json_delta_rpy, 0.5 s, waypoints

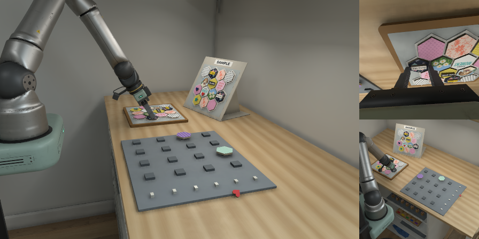R 486 234 855, 47 0 -88, 1 100 0, 44. Camera 264 -940 1230, 27 91 -32, 96 -29 0

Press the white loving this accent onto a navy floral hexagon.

{"arm": {"position": {"x": 1.9, "y": -0.5, "z": 6.8}, "rotation": {"roll": 0.2, "pitch": 9.6, "yaw": 0.0}}}
